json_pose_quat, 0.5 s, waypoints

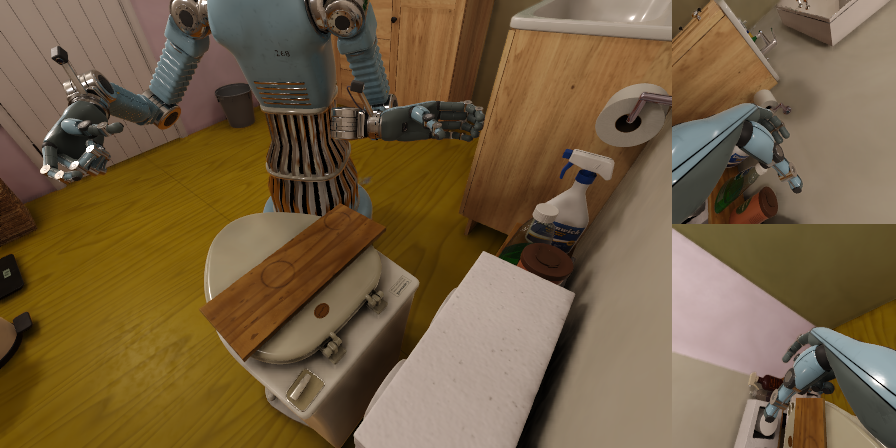R 597 -140 320, 11 99 2, 94 -9 -32, 54, tips 16 33 128, 16 139 127, 7 69 82, -10 63 72, -21 61 63. L 332 459 275, 78 62 4, 62 -78 -3, 76, tips 16 -39 129, 25 -132 127, 6 -132 127, -11 -133 122, -28 -135 106. Camera 927 393 550, -69 -24 -68, -26 96 -7
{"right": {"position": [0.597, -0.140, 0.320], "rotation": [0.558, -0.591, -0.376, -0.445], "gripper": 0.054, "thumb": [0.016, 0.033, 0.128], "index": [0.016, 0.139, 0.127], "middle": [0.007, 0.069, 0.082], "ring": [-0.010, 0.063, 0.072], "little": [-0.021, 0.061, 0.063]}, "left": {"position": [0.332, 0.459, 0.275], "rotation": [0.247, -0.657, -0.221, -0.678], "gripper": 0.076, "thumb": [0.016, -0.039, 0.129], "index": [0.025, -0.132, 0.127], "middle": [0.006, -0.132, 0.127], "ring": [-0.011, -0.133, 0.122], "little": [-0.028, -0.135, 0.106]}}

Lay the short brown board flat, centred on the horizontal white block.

{"right": {"position": [0.630, -0.155, 0.252], "rotation": [0.575, -0.692, -0.287, -0.328], "gripper": 0.050, "thumb": [0.016, 0.037, 0.126], "index": [0.016, 0.138, 0.127], "little": [-0.020, 0.061, 0.063]}, "left": {"position": [0.322, 0.463, 0.215], "rotation": [0.130, -0.731, -0.137, -0.655], "gripper": 0.050, "thumb": [0.016, -0.056, 0.128], "index": [0.025, -0.122, 0.127], "middle": [0.006, -0.122, 0.127], "ring": [-0.011, -0.122, 0.122], "little": [-0.028, -0.126, 0.106]}}
